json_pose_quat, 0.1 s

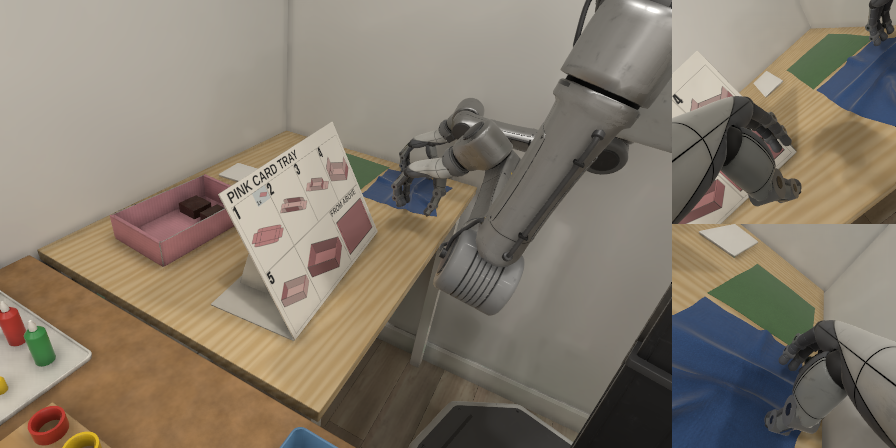R 631 -247 45, 1 1 -100, 98 19 1, 64, tips 12 12 134, 25 92 136, 6 92 135, -11 92 131. L 443 28 114, 7 1 -100, -99 -13 -7, 45, tips 14 -20 134, 25 -82 136, 7 -82 135, -12 -82 132. Base. Camera -43 835 630, 57 -62 -54, -70 -71 7
{"right": {"position": [0.631, -0.247, 0.045], "rotation": [0.002, 0.635, 0.773, 0.005], "gripper": 0.064, "thumb": [0.012, 0.012, 0.134], "index": [0.025, 0.092, 0.136], "middle": [0.006, 0.092, 0.135], "ring": [-0.011, 0.092, 0.131]}, "left": {"position": [0.443, 0.028, 0.114], "rotation": [0.029, -0.750, 0.660, -0.023], "gripper": 0.045, "thumb": [0.014, -0.020, 0.134], "index": [0.025, -0.082, 0.136], "middle": [0.007, -0.082, 0.135], "ring": [-0.012, -0.082, 0.132]}, "base": [0.000, 0.000, 0.000]}

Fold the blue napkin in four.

{"right": {"position": [0.638, -0.266, 0.046], "rotation": [0.005, 0.638, 0.770, 0.005], "gripper": 0.062, "thumb": [0.012, 0.013, 0.134], "index": [0.025, 0.089, 0.136], "middle": [0.006, 0.088, 0.135], "ring": [-0.011, 0.089, 0.131]}, "left": {"position": [0.465, -0.012, 0.110], "rotation": [0.016, -0.739, 0.673, -0.017], "gripper": 0.050, "thumb": [0.013, -0.018, 0.134], "index": [0.025, -0.084, 0.136], "middle": [0.007, -0.084, 0.135], "ring": [-0.012, -0.084, 0.132]}}
